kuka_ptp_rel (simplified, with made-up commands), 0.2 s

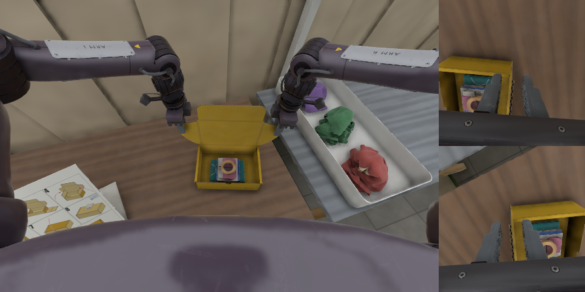R joints 98 39 -116 90 -68 9 52, 513 -211 985, -3 4 -100, -100 3 4, 26. L joints 98 27 -117 85 -67 11 57, 523 136 985, -3 -3 -100, 100 -3 -3, 26. Torso joints 842. Base. Head 0 60. Camera 124 0 1536, 50 0 -87, 0 -100 0

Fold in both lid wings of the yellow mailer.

R: PTP_REL {A1 -0.04, A2 0.06, A3 -0.01, A4 0.05, A5 0.03, A6 -0.03, A7 0.00}
R: GRIP(0.4)
L: PTP_REL {A1 -0.05, A2 -0.08, A3 -0.01, A4 -0.10, A5 0.01, A6 0.02, A7 -0.02}
L: GRIP(0.0)
